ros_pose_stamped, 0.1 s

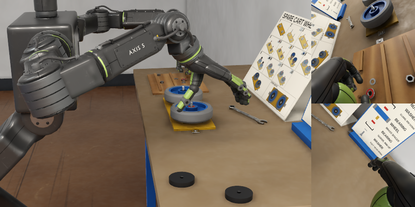R 422 -364 138, 0 0 -100, 96 27 0, 96, tips 15 -31 112, 21 124 112, 4 125 113, -12 125 110, -29 120 89. L 469 366 25, 0 -2 -100, -38 92 -2, 13, tips 18 -27 106, 17 -67 108, 6 -44 74, -10 -40 66, -21 -39 60. Base. Camera 200 -1458 508, 8 95 -31, 100 -9 -2
right_pose: {position: {x: 0.4220, y: -0.3636, z: 0.1376}, orientation: {x: 0.605, y: 0.796, z: -0.001, w: 0.002}}
right_gripper: {position: 0.0960}
right_thumb: {thumb_x: 0.0151, thumb_y: -0.0307, thumb_z: 0.1121}
right_index: {index_x: 0.0211, index_y: 0.1240, index_z: 0.1121}
right_middle: {middle_x: 0.0044, middle_y: 0.1248, middle_z: 0.1131}
right_ring: {ring_x: -0.0124, ring_y: 0.1246, ring_z: 0.1096}
right_little: {little_x: -0.0295, little_y: 0.1201, little_z: 0.0890}
left_pose: {position: {x: 0.4689, y: 0.3656, z: 0.0251}, orientation: {x: 0.195, y: -0.981, z: 0.010, w: 0.000}}
left_gripper: {position: 0.0132}
left_thumb: {thumb_x: 0.0175, thumb_y: -0.0269, thumb_z: 0.1063}
left_index: {index_x: 0.0172, index_y: -0.0666, index_z: 0.1080}
left_middle: {middle_x: 0.0065, middle_y: -0.0436, middle_z: 0.0744}
left_ring: {ring_x: -0.0100, ring_y: -0.0401, ring_z: 0.0664}
left_little: {little_x: -0.0210, little_y: -0.0387, little_z: 0.0600}
base: {forward: 0.0000, left: 0.0000, turn_left: 0.000}

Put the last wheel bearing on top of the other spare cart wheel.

right_index: {index_x: 0.0213, index_y: 0.1241, index_z: 0.1120}
right_ring: {ring_x: -0.0123, ring_y: 0.1247, ring_z: 0.1097}
right_little: {little_x: -0.0290, little_y: 0.1198, little_z: 0.0895}
left_pose: {position: {x: 0.4687, y: 0.3651, z: 0.0112}, orientation: {x: 0.195, y: -0.981, z: 0.010, w: 0.000}}
left_gripper: {position: 0.0174}
left_thumb: {thumb_x: 0.0175, thumb_y: -0.0241, thumb_z: 0.1071}
left_index: {index_x: 0.0173, index_y: -0.0695, index_z: 0.1080}
left_middle: {middle_x: 0.0057, middle_y: -0.0437, middle_z: 0.0740}
left_ring: {ring_x: -0.0101, ring_y: -0.0400, ring_z: 0.0668}
left_little: {little_x: -0.0207, little_y: -0.0386, little_z: 0.0600}
base: {forward: -0.0001, left: 0.0001, turn_left: 0.000}
